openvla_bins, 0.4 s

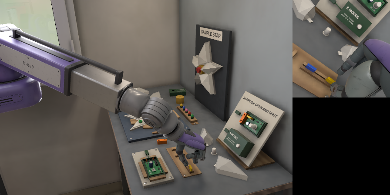R 143 204 780, 6 92 38, 97 -14 20, 3, tips 15 32 122, 16 63 122, 6 36 87, -9 31 79, -18 32 71. Base. Camera 542, -6 -92 -38

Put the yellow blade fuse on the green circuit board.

130 140 134 128 128 128 9 128 128 128 128 128 128 128 128 128 128 128 128 128 128 128 128 128 128
